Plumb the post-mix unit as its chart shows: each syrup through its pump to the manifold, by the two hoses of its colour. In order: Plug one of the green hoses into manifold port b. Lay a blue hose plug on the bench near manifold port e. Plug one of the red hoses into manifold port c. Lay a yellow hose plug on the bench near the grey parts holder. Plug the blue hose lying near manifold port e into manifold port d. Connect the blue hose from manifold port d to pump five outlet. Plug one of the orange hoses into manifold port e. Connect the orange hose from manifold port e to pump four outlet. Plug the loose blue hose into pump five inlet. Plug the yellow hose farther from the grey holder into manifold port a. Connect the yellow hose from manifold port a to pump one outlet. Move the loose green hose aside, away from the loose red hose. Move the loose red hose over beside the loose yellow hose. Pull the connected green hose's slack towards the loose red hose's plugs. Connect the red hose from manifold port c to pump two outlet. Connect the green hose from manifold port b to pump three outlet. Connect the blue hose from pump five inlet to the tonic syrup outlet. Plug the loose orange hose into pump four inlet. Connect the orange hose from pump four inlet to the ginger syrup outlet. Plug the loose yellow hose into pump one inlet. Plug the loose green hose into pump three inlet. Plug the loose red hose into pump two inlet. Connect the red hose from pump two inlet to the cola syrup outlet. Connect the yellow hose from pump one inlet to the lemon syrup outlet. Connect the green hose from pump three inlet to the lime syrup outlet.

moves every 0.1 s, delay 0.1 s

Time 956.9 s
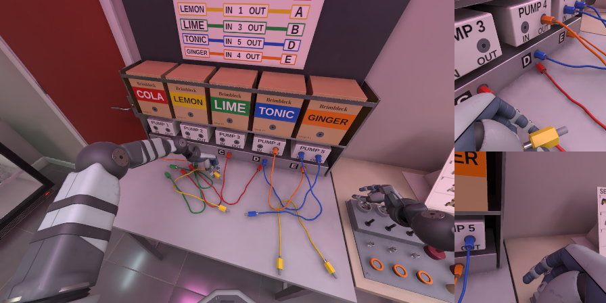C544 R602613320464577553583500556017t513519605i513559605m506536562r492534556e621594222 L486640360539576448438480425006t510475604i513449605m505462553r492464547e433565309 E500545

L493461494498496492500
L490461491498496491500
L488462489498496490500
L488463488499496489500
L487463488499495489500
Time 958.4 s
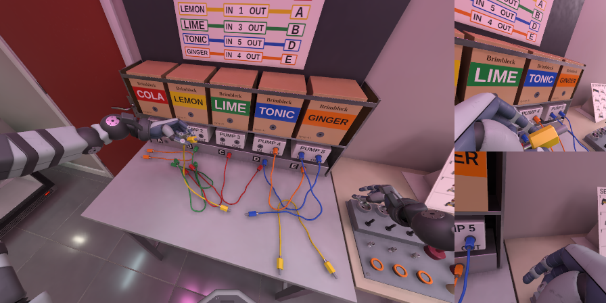C544 R602613320464577553583500556017t513519605i513559605m506536562r492534556e621594222 L471579345583536457452506413006t511475604i513449605m505462553r492464547e397542283 E500545

L488464488500498490500
L488464488500498490500
L489464488500498489500
L489463488501498489500
L489464487501498489500
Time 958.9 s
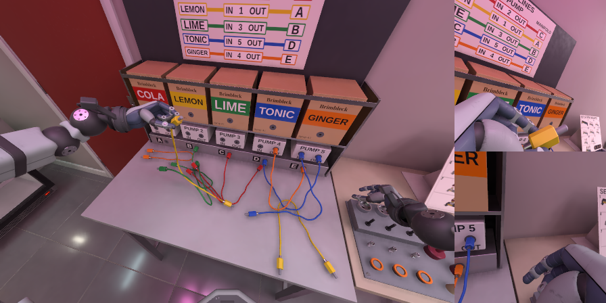C544 R602613320464577553583500556017t513519605i513559605m506536562r492534556e621594222 L465559340590519461458515410006t511475604i513449605m505462553r492464547e388543272 E500545

L488463487501498489500
L488463487501499489500t503484495i503515494
L489463488502499489500t503480493i503519492
L489464488502499490500t504477491i504521490
L489464488502499490500t505474489i505524488
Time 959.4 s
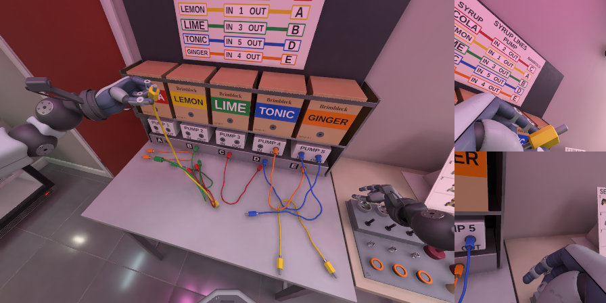C544 R602613320464577553583500556017t513519605i513559605m506536562r492534556e621594223 L459539334593501464465525410006t510474604i513449605m505462553r492464547e382545264 E500545

L490467488501499490500t505471487i505526486
L493475491501499493500t506468485i506528485
L496484494501500496500i506528484
L498493497
L499499499500500499500
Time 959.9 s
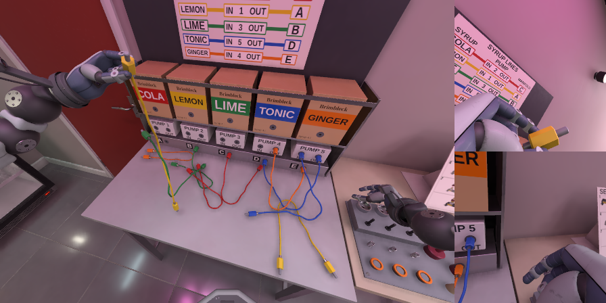C544 R602613320464577553583500556017t513519605i513559605m506536562r492534556e622594223 L455525330593490465469531410005t509474604i513450605m505462553r492464547e380547260 E500545

hold
hold
hold
hold
L501499497
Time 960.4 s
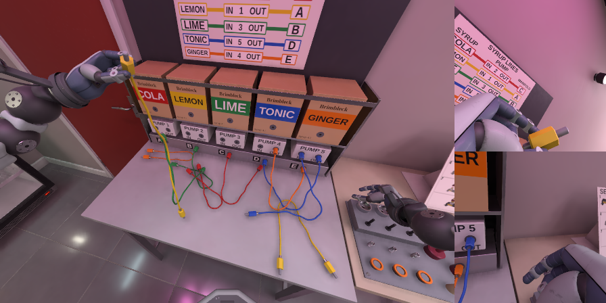C544 R602613320464577553583500556017t513519605i513559605m506536562r492534556e622594222 L455525330593490465470531410005t509474604i513450604m505462553r492464547e380547260 E500545

hold
hold
L500500498
hold
hold
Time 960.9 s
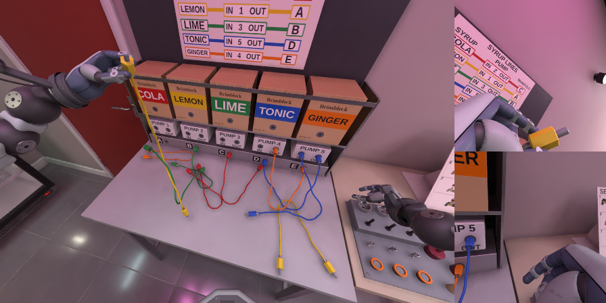C544 R602613320464577553583500556017t513519605i513559605m506536562r492534556e621594223 L455525330593490465470531410005t509474604i513450604m505462553r492464547e380547259 E500545

Lt509468484i506527485
hold
hold
hold
hold
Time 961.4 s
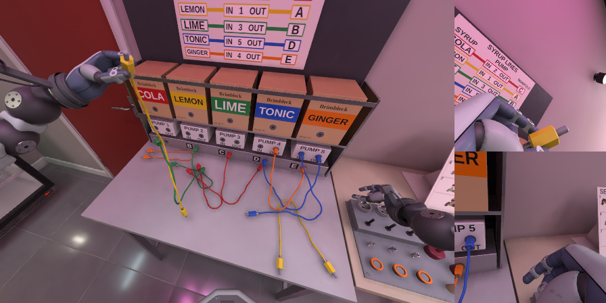C544 R602613320464577553583500556017t513519605i513559605m506536562r492534556e621594223 L455525330593490465470531410005t510474604i513450604m505462553r492464547e380547259 E500545

hold
hold
hold
hold
hold
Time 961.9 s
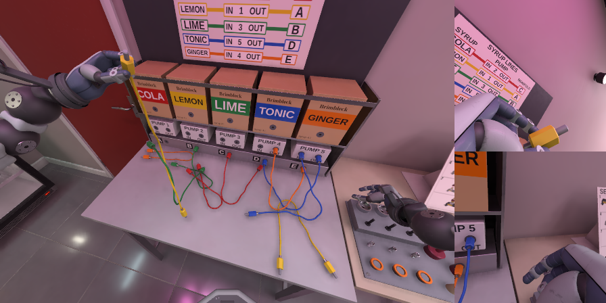C544 R602613320464577553583500556017t513519605i513559605m506536562r492534556e621594223 L455525330593490465470531410005t511474604i513450604m505462553r492464547e380547259 E500545

hold
hold
hold
hold
hold
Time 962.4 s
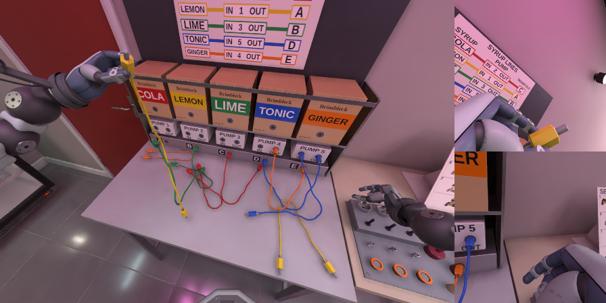C544 R602613320464577553583500556017t513519605i513559605m506536562r492534556e622594223 L455525330593490465470531410005t511474604i513450604m505462553r492464547e380547259 E500545

hold
hold
hold
hold
hold
